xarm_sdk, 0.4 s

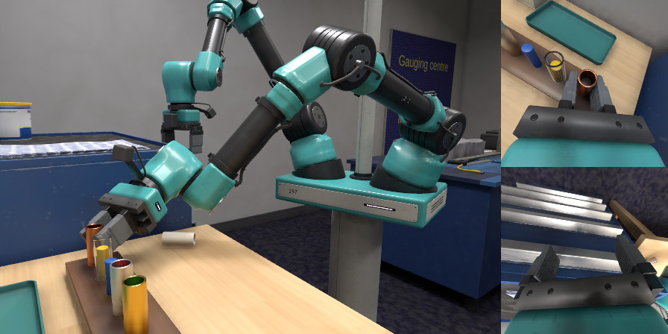R 500 -307 150, 0 0 -100, -8 100 0, 94. L 868 -59 59, 88 13 -46, 15 -99 0, 24. Camera 1110 440 257, -76 -63 -17, -64 77 1
right.set_servo_cartesian([500.0, -306.6, 149.5, -180.0, 0.0, -175.7])
right.set_gripper_position(850)
left.set_servo_cartesian([867.6, -58.9, 58.5, -179.6, -62.5, 8.2])
left.set_gripper_position(220)

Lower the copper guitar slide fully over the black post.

left.set_servo_cartesian([867.1, -58.9, 56.5, -179.6, -62.5, 8.2])
left.set_gripper_position(310)
